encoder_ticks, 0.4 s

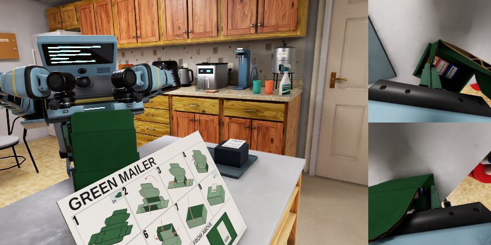R joints 150 19 -103 82 -72 85 -113, 582 -76 194, 16 1 -99, -12 -99 -3, 8. L joints 145 27 -97 86 -78 90 -117, 583 131 191, 15 0 -99, 9 -100 1, 2. Torso joints 313. Base. Camera 1512 -38 469, -89 37 -25, 39 92 -3
3752,2262,876,2977,1229,3014,763,8,3702,2354,947,3024,1158,3077,720,2,313,0,0,2048

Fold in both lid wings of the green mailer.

3752,2245,867,2962,1231,3033,763,20,3701,2353,947,3021,1160,3078,717,0,313,0,0,2048
